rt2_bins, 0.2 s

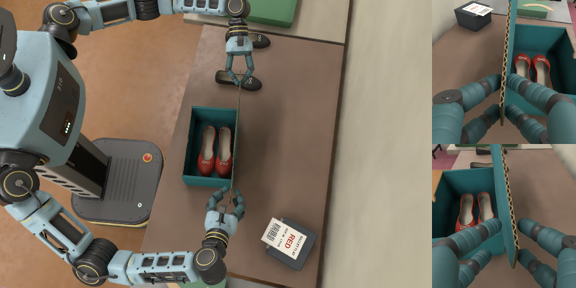R 585 -185 186, 12 86 -50, 99 -14 0, 15, tips 19 -10 131, 19 21 131, -19 21 131, -19 -21 131. L 593 184 186, 9 -86 -50, -99 -11 0, 1, tips 19 9 132, 19 -8 131, -19 -9 132, -19 8 132. Base. Camera 610 -378 1158, -7 33 -94, 100 9 -4

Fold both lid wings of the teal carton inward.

0 123 129 128 128 128 100 229 128 130 128 128 128 128 128 128 128 128 128 128 123 127 128 129 128 155 255 128 121 125 128 134 124 128 138 123 128 122 124 128 128 128
